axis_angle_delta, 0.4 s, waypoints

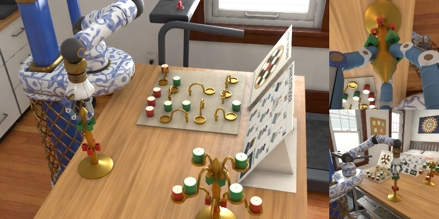R 233 -451 232, -2 -2 -100, -83 56 1, 20, tips 0 -18 145, 18 6 146, -11 12 144. Base. Camera 832 -1457 1050, -24 78 -58, 97 25 -6

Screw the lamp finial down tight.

position: 0.1 -0.1 0.0; rotation: -0.03 -0.02 -1.00 2.0; gripper: 0.5; thumb: 0.0 2.0 -1.0; index: -3.1 -0.9 -1.9; middle: 1.7 -2.7 -1.7
base: 0.0 0.0 0.0
